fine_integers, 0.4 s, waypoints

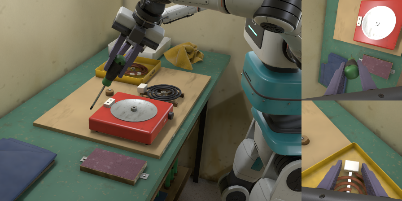R 606 -374 53, 62 24 -75, 38 -93 1, 56. L 573 194 284, 45 -15 -88, -89 0 -45, 33. Base. Camera 510 1202 714, -4 -89 -46, -100 2 4
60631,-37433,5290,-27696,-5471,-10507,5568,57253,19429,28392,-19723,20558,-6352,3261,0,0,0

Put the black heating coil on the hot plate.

60021,-36443,8860,-27700,-5471,-10503,5568,57246,19413,28401,-19719,20552,-6363,10,-32,5,-2
